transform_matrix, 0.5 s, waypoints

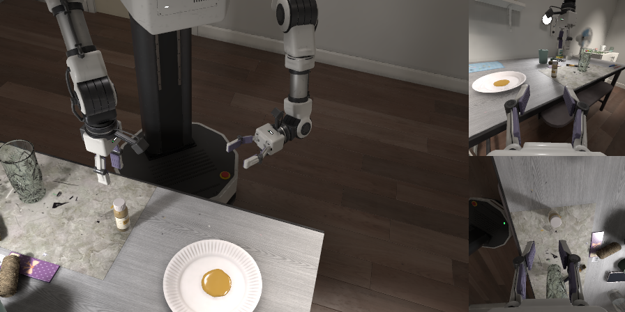R 577 -397 181, 0 0 -100, 66 -75 0, 43. L 601 -63 116, 18 -98 0, -98 -18 1, 62. Camera 1295 -514 939, -60 38 -71, 47 88 7
right matrix: 0.752 0.660 -0.002 0.577 0.660 -0.752 0.000 -0.397 -0.001 -0.001 -1.000 0.181; gripper: 0.043
left matrix: 0.006 -0.984 0.175 0.601 0.000 -0.175 -0.985 -0.063 1.000 0.006 -0.001 0.116; gripper: 0.062

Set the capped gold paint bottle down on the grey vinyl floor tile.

done
